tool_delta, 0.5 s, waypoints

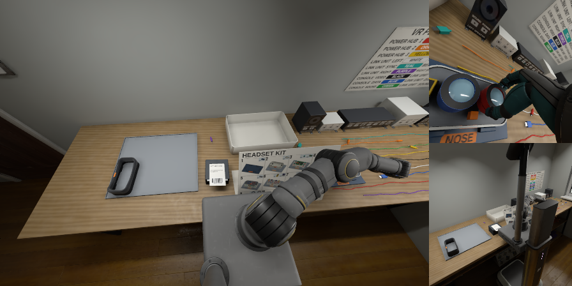R 694 684 338, 0 100 0, 41 0 91, 48, tips 13 9 105, 18 70 105, 4 69 106. Base. Head -5 55. Camera 1543, 0 82 57, 100 0 0

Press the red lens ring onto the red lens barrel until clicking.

R502499508500500500484t503537489i499476495m500485496 B500501500
